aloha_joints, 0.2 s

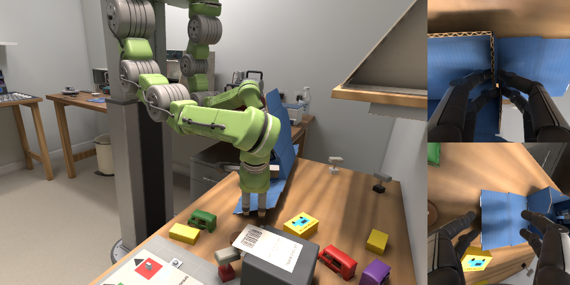R joints 17 13 47 36 149 147 -3, 529 -219 847, -15 51 -85, -36 77 52, 76, tips 19 -46 147, 18 46 147, -18 46 146, -18 -46 147. L joints -19 -27 36 103 137 101 79, 477 118 839, 51 4 -86, -6 100 1, 0, tips 19 2 142, 18 -12 145, -18 -3 144, -18 11 145. Torso joints 695. Base. Camera 732 -762 1199, -49 80 -34, 85 53 3
[-0.326, -0.475, 0.635, 1.804, 2.388, 1.759, 1.380, 0.00, 0.019, 0.002, 0.142, 0.018, -0.012, 0.145, -0.018, -0.003, 0.144, -0.018, 0.011, 0.145, 0.296, 0.223, 0.827, 0.629, 2.601, 2.568, -0.052, 0.60, 0.019, -0.046, 0.147, 0.018, 0.046, 0.147, -0.018, 0.046, 0.146, -0.018, -0.046, 0.147, 0.695, 0.000, 0.000, 0.000]

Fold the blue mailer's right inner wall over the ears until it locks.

[-0.327, -0.477, 0.635, 1.806, 2.386, 1.758, 1.382, 0.00, 0.018, -0.009, 0.135, 0.018, 0.001, 0.140, -0.018, 0.010, 0.137, -0.018, -0.003, 0.140, 0.280, 0.328, 0.687, 0.611, 2.670, 2.462, 0.012, 0.61, 0.019, -0.047, 0.147, 0.018, 0.046, 0.147, -0.018, 0.046, 0.146, -0.018, -0.047, 0.147, 0.695, 0.000, 0.000, 0.000]
